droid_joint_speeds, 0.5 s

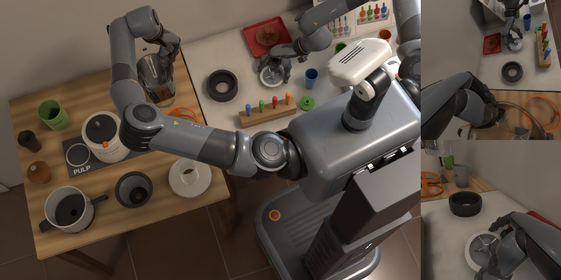R joints 86 48 -121 94 -152 -2 -74, 484 -46 25, -26 38 -89, 87 49 -4, 55, tips 16 -1 124, 28 96 125, 6 44 72, -13 40 64. L joints 100 78 -110 83 -57 65 131, 559 291 276, -20 36 -91, -43 80 41, 0, tips 17 -41 123, 24 -56 124, 6 -56 124, -13 -51 121. Torso joints 678. Base. Camera -264 427 1629, 36 -10 -93, -44 -89 -8

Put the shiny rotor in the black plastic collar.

[0.00, 0.00, 0.00, 0.00, 0.00, 0.00, 0.00, 0.31, 0.002, -0.018, -0.003, 0.002, 0.014, -0.001, 0.000, 0.000, 0.002, 0.000, 0.000, 0.003, 0.00, 0.00, 0.00, 0.00, 0.00, 0.00, 0.00, 1.00, 0.000, 0.000, 0.000, 0.000, 0.000, 0.000, 0.000, 0.000, 0.000, 0.000, 0.000, 0.000, 0.000, 0.000, 0.000, 0.000]
